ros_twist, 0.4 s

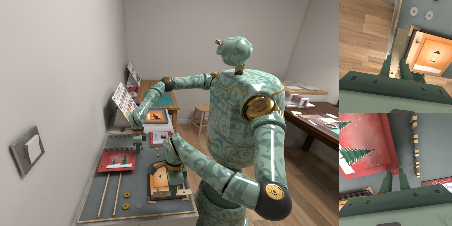R 553 -44 847, 0 0 -100, 1 -100 0, 18. L 406 302 912, -1 0 -100, 1 -100 0, 23. Base. Camera 504 763 1462, -13 -90 -42, -99 13 5

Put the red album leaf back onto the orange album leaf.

right_twist: {linear: {x: -0.046, y: 0.065, z: 0.097}, angular: {x: 0.00, y: -0.01, z: 0.93}}
right_gripper: {position: 0.000}
left_twist: {linear: {x: 0.000, y: 0.000, z: 0.000}, angular: {x: 0.00, y: 0.00, z: 0.00}}
left_gripper: {position: 0.000}
cmd_vel: {linear: {x: 0.000, y: 0.000}, angular: {z: 0.000}}
